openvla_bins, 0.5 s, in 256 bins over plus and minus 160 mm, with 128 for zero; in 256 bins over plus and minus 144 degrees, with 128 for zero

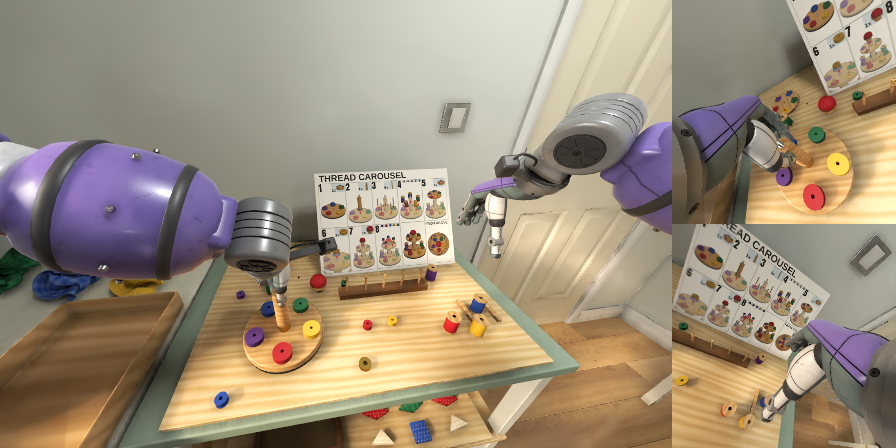R 279 20 441, 0 88 48, 2 -48 88, 96, tips 15 -12 123, 21 106 124, 4 106 125, -13 107 122. L -111 136 439, 0 88 48, 38 44 -81, 19, tips 16 -28 124, 24 -61 125, 6 -63 125, -10 -43 56. Base. Head -8 29. Camera 460, 0 -88 -48

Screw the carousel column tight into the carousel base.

128 128 128 128 128 128 255 128 128 128 128 128 128 128 128 128 128 128 128 128 129 127 128 166 149 10 128 128 128 128 128 128 128 128 128 128 128 128 128 128 128 128 128
